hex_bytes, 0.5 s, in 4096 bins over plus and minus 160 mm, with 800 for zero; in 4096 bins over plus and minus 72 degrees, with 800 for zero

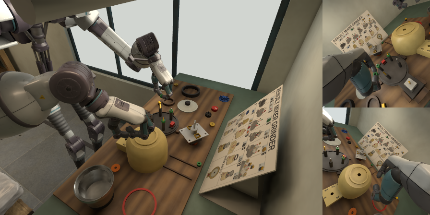R -96 432 392, 0 100 1, 100 0 0, 13, tips 24 35 133, 26 82 135, 9 54 93. L -1 498 714, 1 100 1, -69 0 73, 3, tips 24 -41 133, 27 -72 135, 9 -55 79. Base. Camera 629, -1 62 78, 100 2 0

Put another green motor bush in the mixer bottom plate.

800800800800800800E428008008008008008008008008008A57948A27FF80B81EFFF800800800800800800800800800800800800
